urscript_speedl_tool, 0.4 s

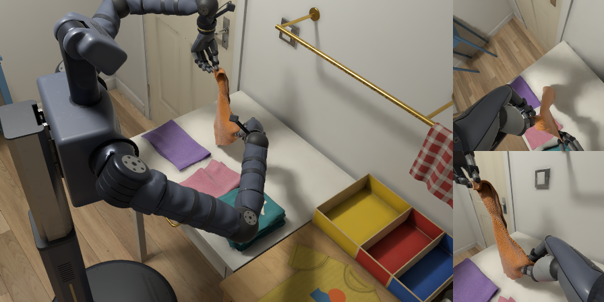R 107 1112 1261, -45 76 47, 54 -19 82, 0, tips 15 40 126, 20 53 126, 4 50 126, -13 47 122, -27 49 109. L 13 937 1398, 39 79 -46, 51 -61 -61, 0, tips 11 -36 125, 21 -49 125, 4 -50 126, -13 -46 122, -28 -49 109. Base. Camera 2095, 4 69 72, 100 -6 0

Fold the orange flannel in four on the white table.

speedl(in_tool([-0.017, 0.009, -0.064, -0.01, -0.46, 0.04]), a=5) # right
rq_move(255) # right
set_thumb([0.000, 0.000, 0.000]) # right
set_index([0.000, 0.000, 0.000]) # right
set_middle([0.000, 0.000, 0.000]) # right
set_ring([0.000, 0.000, 0.000]) # right
set_little([0.000, 0.000, 0.000]) # right
speedl(in_tool([0.007, -0.037, 0.026, -0.09, 0.00, 0.00]), a=5) # left
rq_move(255) # left
set_thumb([0.000, 0.000, 0.000]) # left
set_index([0.000, 0.000, 0.000]) # left
set_middle([0.000, 0.000, 0.000]) # left
set_ring([0.000, 0.000, 0.000]) # left
set_little([0.000, 0.000, 0.000]) # left
set_base([0.000, 0.000, 0.000])
